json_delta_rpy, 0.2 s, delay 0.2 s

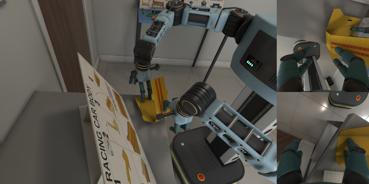R 496 -227 815, 0 -2 -100, -16 99 -2, 112, tips 18 -66 131, 19 66 131, -19 67 131, -19 -66 131. L 447 2 868, -11 -39 -92, 3 -92 38, 58, tips 18 38 131, 19 -37 131, -19 -37 131, -19 37 131. Base. Camera 728 293 1361, -28 -65 -71, -94 32 8

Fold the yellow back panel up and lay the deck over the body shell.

{"left": {"position": {"x": 4.5, "y": -14.6, "z": -8.0}, "rotation": {"roll": -3.7, "pitch": -1.3, "yaw": 4.9}}}
